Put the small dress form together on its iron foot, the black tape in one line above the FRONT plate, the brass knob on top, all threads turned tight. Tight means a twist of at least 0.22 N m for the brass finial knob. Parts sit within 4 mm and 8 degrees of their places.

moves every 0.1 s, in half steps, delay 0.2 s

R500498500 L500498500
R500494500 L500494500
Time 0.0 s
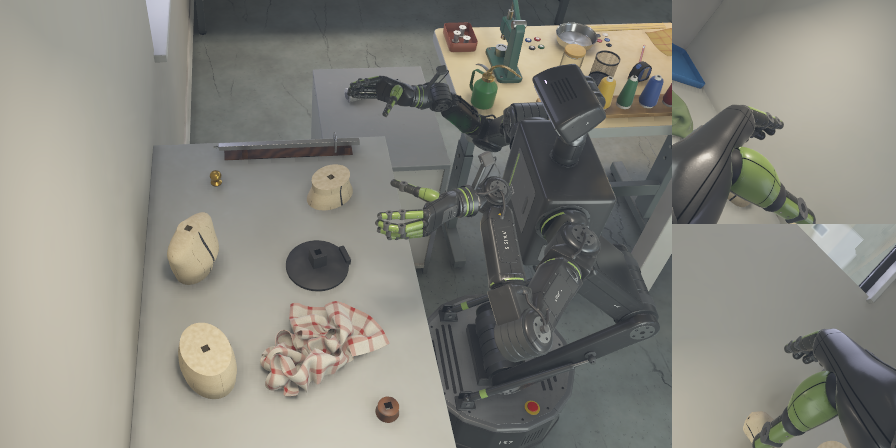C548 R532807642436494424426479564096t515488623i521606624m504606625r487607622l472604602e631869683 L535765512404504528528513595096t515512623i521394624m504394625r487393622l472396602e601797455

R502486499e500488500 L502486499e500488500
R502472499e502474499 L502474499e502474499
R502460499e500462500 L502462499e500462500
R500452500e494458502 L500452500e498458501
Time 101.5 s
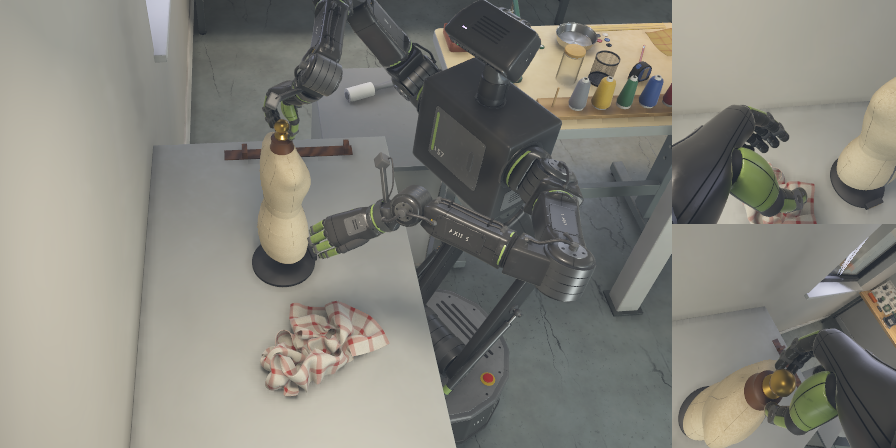C548 R479760557500600500436500577039t515520624i524574625m506574625r490540566l478539559e509708613 L507786508480585548593501537060t515491624i521416626m504416626r487416621l472414609e608747457

R500496511500392500500e478520596
R499496509500392500500e476534596
R500496504498390501500e469550596
R500498504498390501500
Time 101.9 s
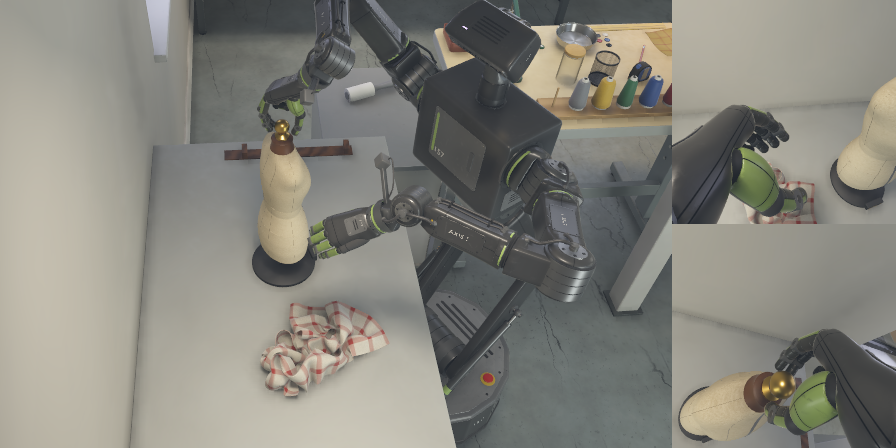C548 R479760558500600501403500523039t515520624i524574625m506574625r490540566l479539559e506711627 L507786508480585548593501537060t515491624i521416626m504416626r487416621l472414609e608747457

R501498502498392501500
R501498502500392500500e470570564
R501498502500394500500
R503498501498396501500t500504500i500495500m500496500
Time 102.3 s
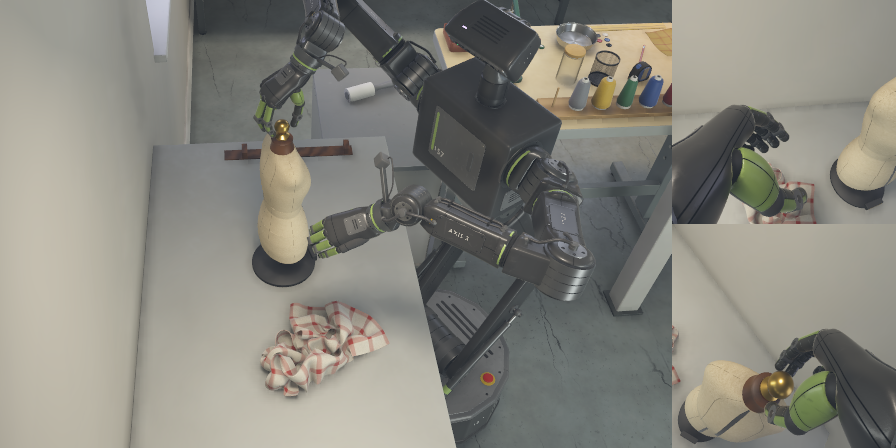C548 R478760558500600500418500443039t515520624i524574625m506574625r490540566l479539559e499724646 L507786508480585548593501537060t515491624i521416626m504416626r487416621l472414609e608748457

R502498499497396499500m500495500e474548503
R502498499499396498500t500504500i500495500
R502498499500394500500t500504500i500495500m500495500
R502498499498396501500m500495500e469520445
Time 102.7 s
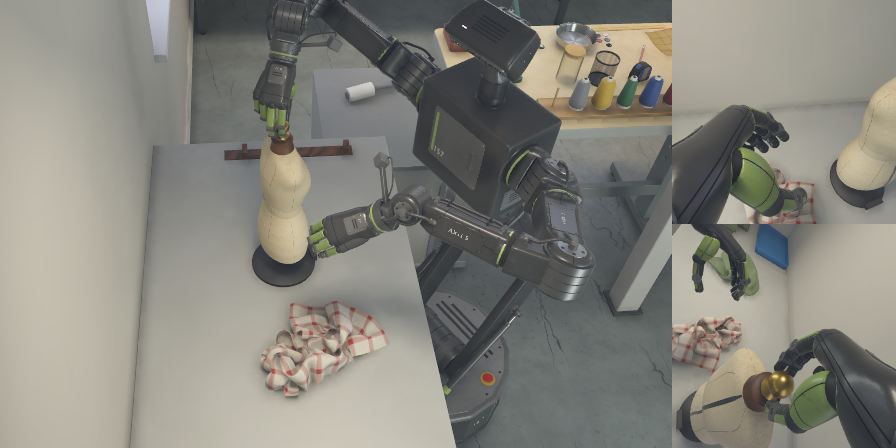C548 R478760559500600500483500401032t515523624i524570625m506570625r490540566l479539559e493736652 L507786508480586548593501537060t515491624i521416626m504416626r487416621l472414609e608748457

R502498499498464501500t500504500
R504498500500548500500t500502500m500499500
R506498504502594499500t500509498i499496499m500497499r500501499l500500499e528478543
R506496504500604500500t501515496i498493498m500495497r500500497l500500497
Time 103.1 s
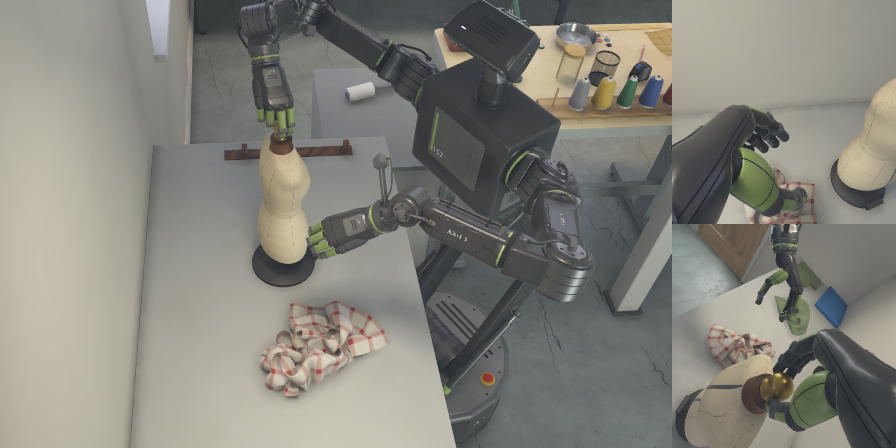C548 R478760558500600501517501401026t515525625i524566626m506566626r490540566l479539559e490740648 L507787508480585548593501537060t515491624i521416626m504416626r487416621l472414609e608747457

R504498500500604500500t502517496i498492498m500493497l501500497
R503498497500606500500t503517496i498490498m500491497r500500497e528448494
R501498497500606500500t503516496r500500497l501501497
R502498499500604500500t503515496e528430455
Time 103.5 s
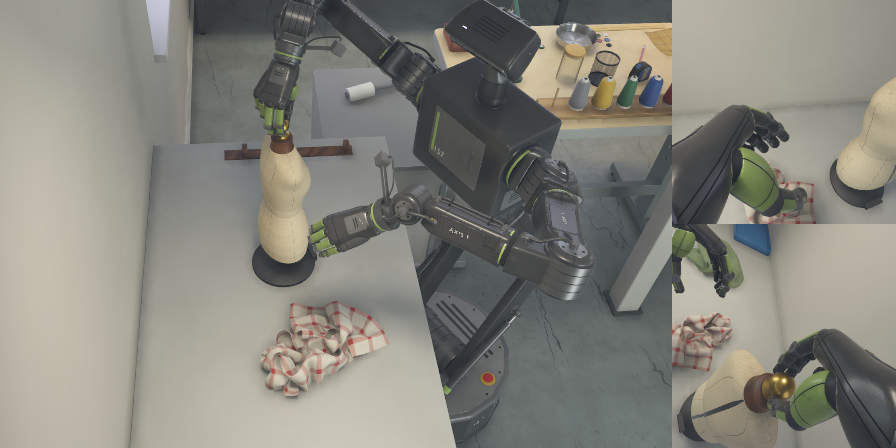C548 R478760559500600500450501413024t514528624i524566625m506566625r490540563l479539557e494735653 L507786509480586548593501537060t515491624i521416626m504416626r487416621l472414609e608748457

R504498499500606500500t502513497i499492498m500493498r500500497
R504498500502606499500t502511497i499494498m500494498r500501497l500500498
R504500500502606499500t502509498i499495498m500495498l500500498e535438408
R503500501502606499500t502507498m500496498r500501497l500500498
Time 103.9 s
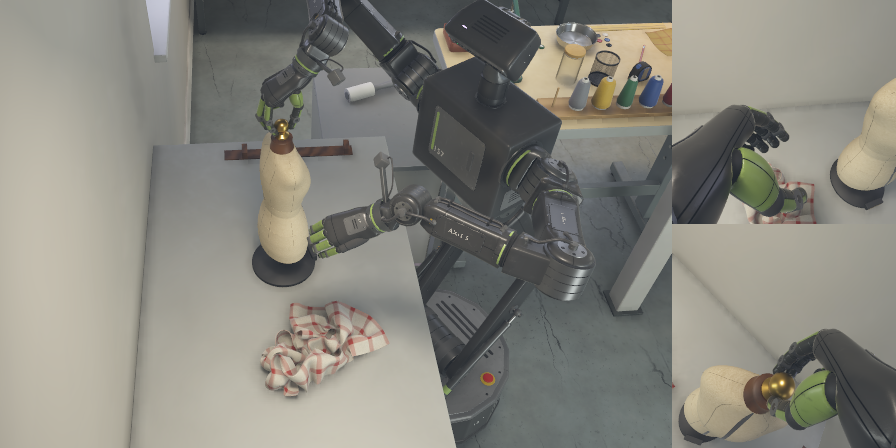C548 R478760559500600499401500485024t515527624i524565626m506566625r490540560l479540554e502717640 L507786508480586548593501537060t515491624i521416626m504416626r487416621l472414609e608747457

R503500501502606499500t502508498l500501499
R503500501502604499500i499496499m500496499r500501499e522476403
R503500501502578499500t501504500i500498500m500498500
R503498501500546500500t500499500i500501500m500501500r500500501l500499501
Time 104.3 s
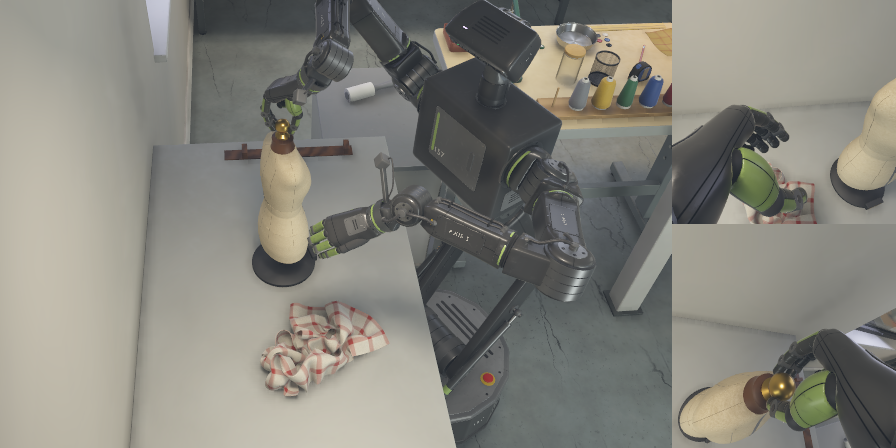C548 R478760559500600500415500552024t515526624i524565625m506566625r490541557l479540552e507710625 L507786508480585548593501537060t515491624i521416626m504416626r487416621l472414609e608748457

R501500504499486498500t500497500i500503500m500503500r500499501
R502500506500428500500t500496500i500505500m500505500e489508557
R500496506498398501500t500494500i500508500m500507500r500500502l500500502
R502496506498390501500t500496500i500506500r500500504l501499504e474532597
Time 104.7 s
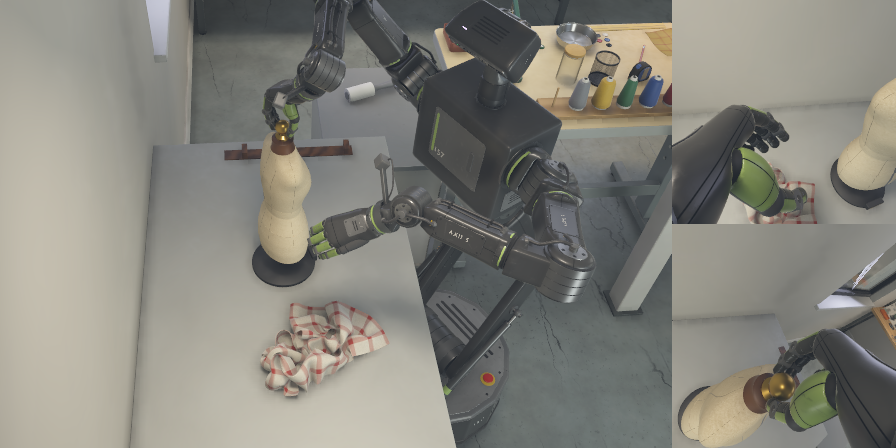C548 R478760558500600500422500563029t515524624i524567625m506568625r490541558l478540553e509708617 L507787508480585548593501537060t515491624i521416626m504416626r487416621l472414609e608747457

R501498502498390501500l501500503
R500496500498392501500
R498498501498390501500r500500502l500500502e468568582
R501498502498390501500r500500502
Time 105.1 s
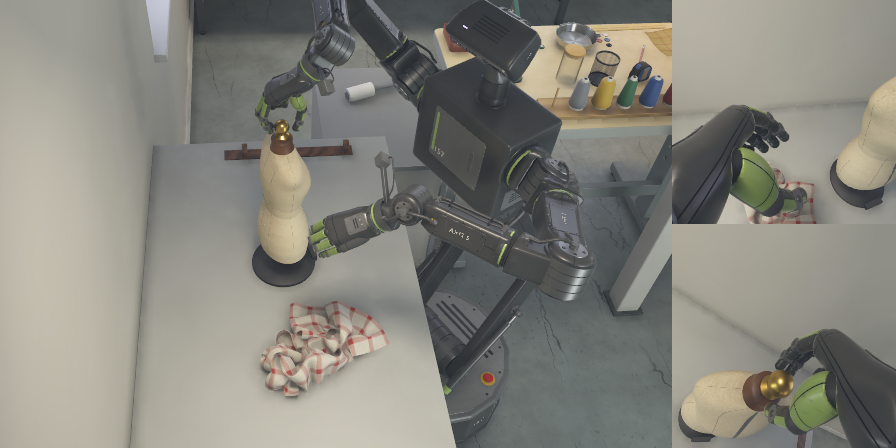C548 R479760558501600500401501486039t515520624i524574625m506574625r490541562l479539556e503715637 L507786508480585548593501537060t515491624i521416626m504416626r487416621l472414609e608748457

R503496501498392501500
R503496501498394501500t500503500i500498500m500498500r500500503l500500502
R501498502498394501500t500505500i500495500m500495500e473550508
R500498500498396501500t500505500
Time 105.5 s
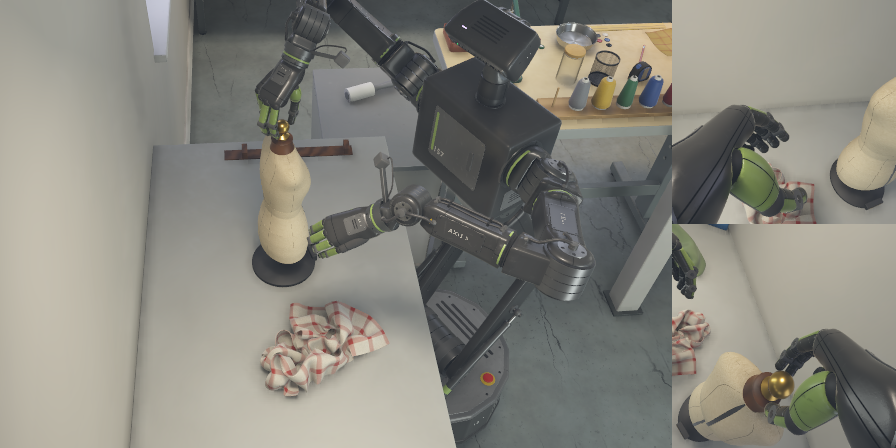C548 R478760558500600501443500418040t515520624i524574625m506574625r490541564l479539558e496730651 L507786508480586548593501537060t515491624i521416626m504416626r487416621l472414609e608748457

R501496497500396500500t500504500i500495500m500495500
R502498499500392500500t500504500i500495500m500495500e469520445
R504498499498446501500t500504500
R504498500500534500500t500503499i500498499m500499499
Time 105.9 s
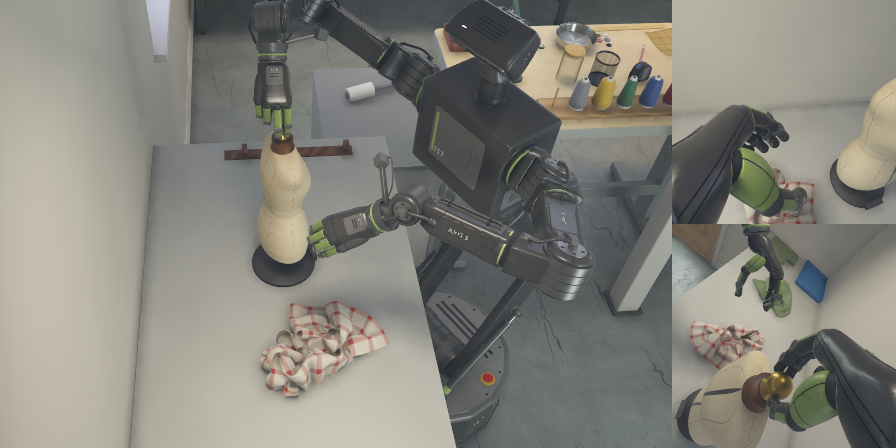C548 R478760558500600501519501402029t515525624i524569625m506568625r490541566l478539559e490739649 L507786508480586548593501537060t515491624i521416626m504416626r487416621l472414609e608747457

R506498504502588499500t501510497i499496498m500497498r500500498l501500498
R506498504500604500500t502516496i499493498m500494497r500500497e531470538
R504498500498606501500t503515496l501500497
R502496499500606500500t503514496i498490498m499494498r500500497
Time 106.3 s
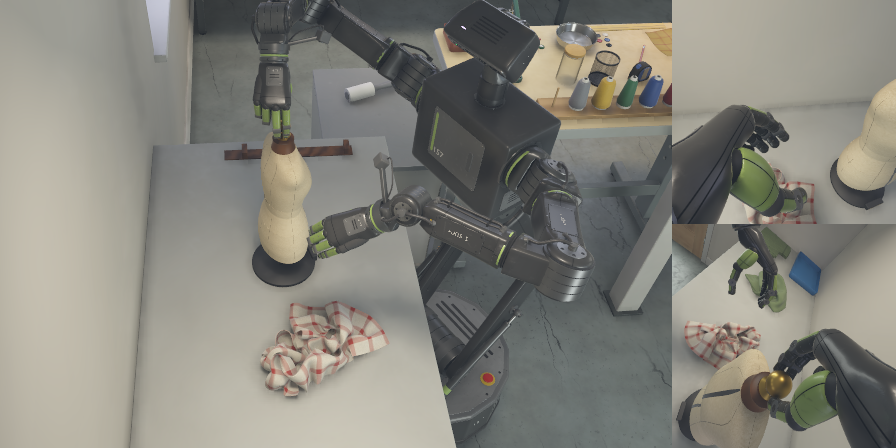C548 R478760558500600501492501400024t514528624i524568625m506565624r490541565l479539558e491739650 L507786508480586548593501537060t515491624i521416626m504416626r487416621l472414609e608748457

R501498497500606500500t503514496i498489497m499493498r500500497l501500497e530438476
R503498497500604500500
R504498499502606499500r500500497l500500498
R504498500502606499500t504515496m500495499l500500498e533428422
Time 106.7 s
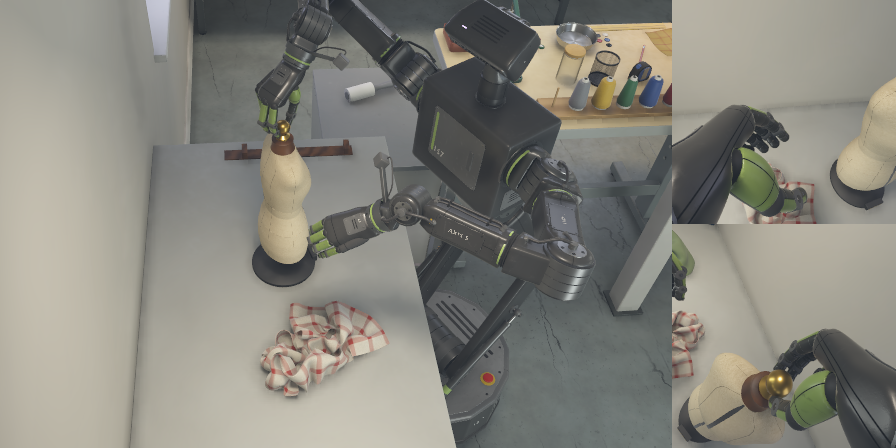C548 R478760559501600500423500436022t514529624i524567625m506564624r491540561l479539555e497729651 L507786508480586548593501537060t515491624i521416626m504416626r487416621l472414609e608748457

R504498500503606501500
R503498501502604499500i498490498r499501497l500501498
R502500499502606499500e529460400
R502500499502604499500t503514496i498491498m500496498
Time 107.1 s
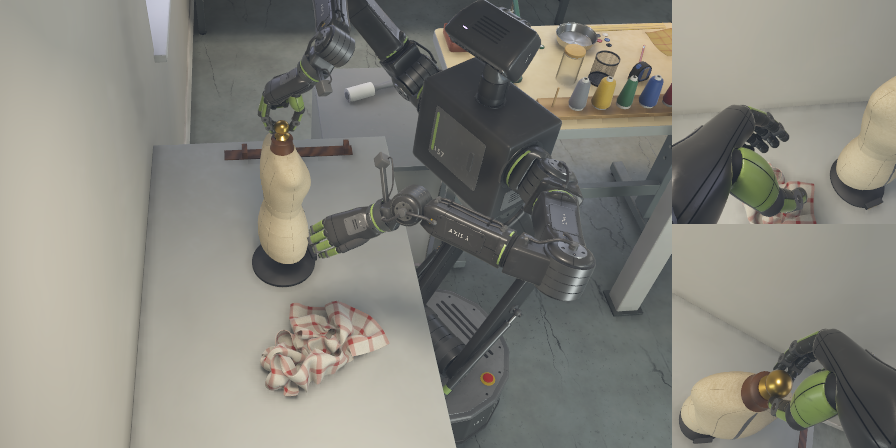C548 R478760559500600499401500511022t514528624i524567625m506563624r491540559l479539553e504714636 L507786508480586548593501537060t515491624i521416626m504416626r487416621l472414609e608748457

R503500501502586499500t502507498i499496499m500498499r500500501
R503500501501556497500t500499500i501500500m500501500l500499501
R501500504501530497500t500498500i501502500m500502500
Rt500496500i500504500m500504500
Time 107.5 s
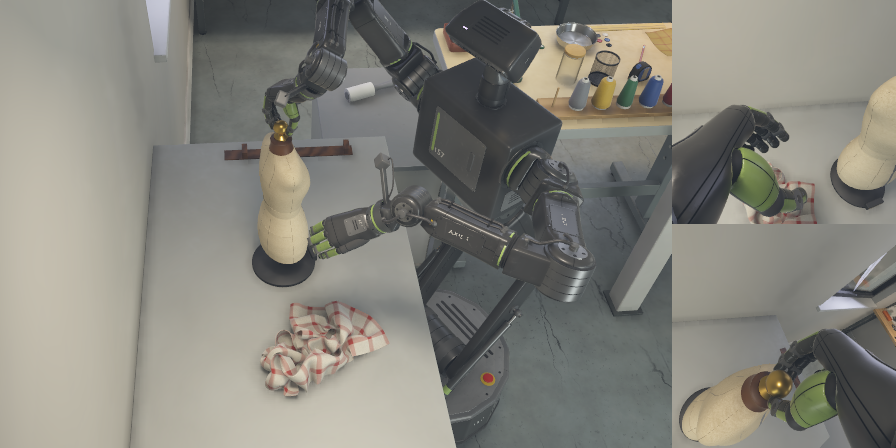C548 R478760558499600500430500571023t514528624i524567625m506563624r490541558l479540552e509708617 L507786508480585548593501537060t515491624i521416626m504416626r487416621l472414609e608748457

Rt501494500i499507499m500509500r500500502l501500502
Rt501494501i499506500m500508501r500498503l501499502
R503498501i500502500r500498503l500500505
Rr500498503
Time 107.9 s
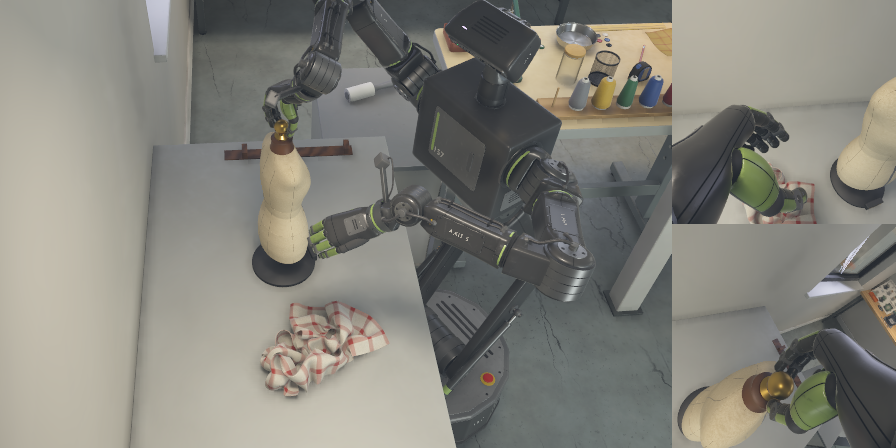C548 R478760559500600500436500577034t514522624i524573625m506570624r490541559l479539554e509708614 L507786508480585548593501537060t515491624i521416626m504416626r487416621l472414609e608748457

Ri500499500m501501500r500500502l500500502
R500498504r500500502l501500502
hold
Rr500500502
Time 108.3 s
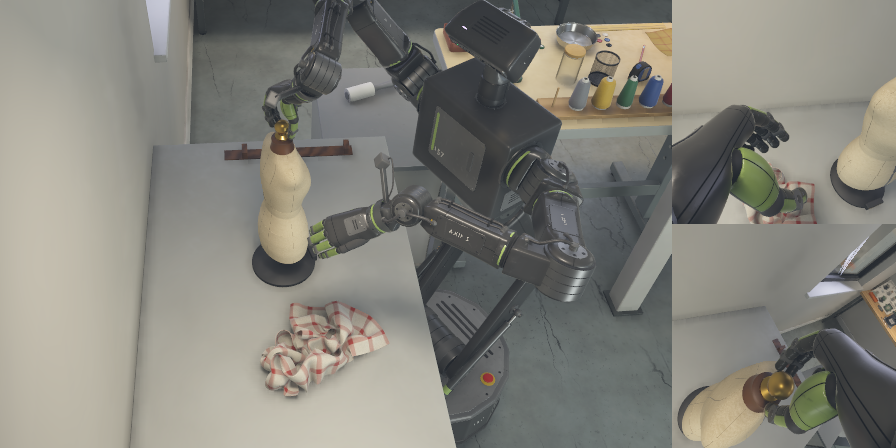C548 R478760558500600500436500577039t515519625i524574625m506573625r490539563l478539558e509708614 L507786508480585548593501537060t515491624i521416626m504416626r487416621l472414609e608748457

Rr500501501l500500501
Rr500501501
R503500501500490500500r500501501
R501500502500450500500e499498537
R501498504498410501500
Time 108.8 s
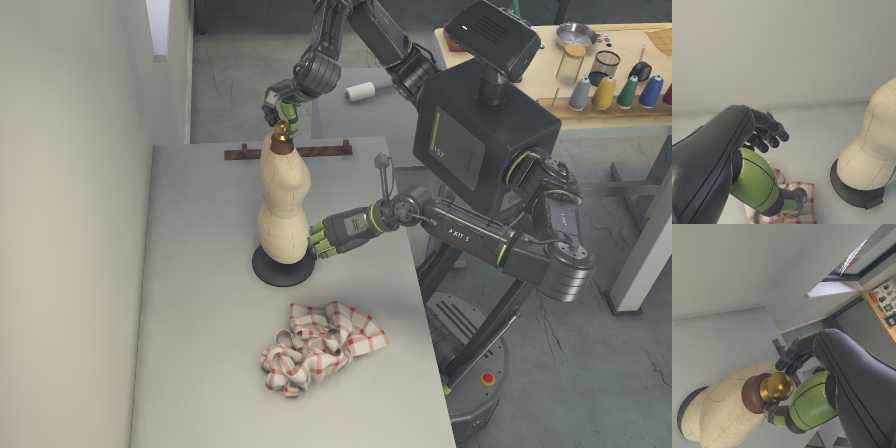C548 R478760559500600500436500577040t515519625i524574625m507574625r490539565l479539559e509708614 L507786508480585548593501537060t515491624i521416626m504416626r487416621l472414609e608748457

R502496506498394501500
R500496506499392503500e471536596
R499496503499392503500
R500496500498392501500
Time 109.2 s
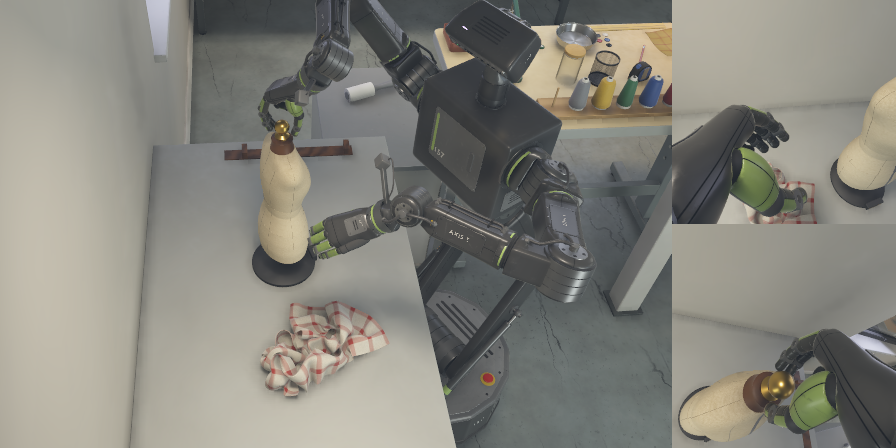C548 R478760558501600500405501530040t515519625i524574625m507574625r490540565l479539559e506711628 L507786508480585548593501537060t515491624i521416626m504416626r487416621l472414609e608748457

R500498500500392500500e469570577
R501498502500390500500
R503498503498392501500
R503498501498396501500t500507499i500495500m500495500e474558522
